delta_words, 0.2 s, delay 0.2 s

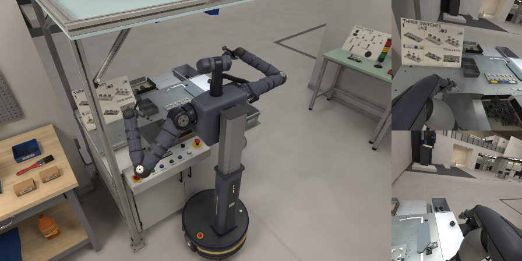R 176 850 1805, -46 86 21, 2 -23 97, 72, tips 15 -12 123, 16 106 124, 6 43 74, -10 40 66, -22 39 60. L -339 989 1347, 54 71 45, 70 -9 -71, 96, tips 15 12 123, 21 -106 124, 4 -106 125, -13 -107 122, -28 -104 102. Base. Camera 1350, -1 64 77, 100 2 0

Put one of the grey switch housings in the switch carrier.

R left 8 down 66 away 14 tipaway 4 ccw 18 tipright 8 close 1t500500500i500500500m500500500r500500500l500500500 L right 0t500500500 B500500500
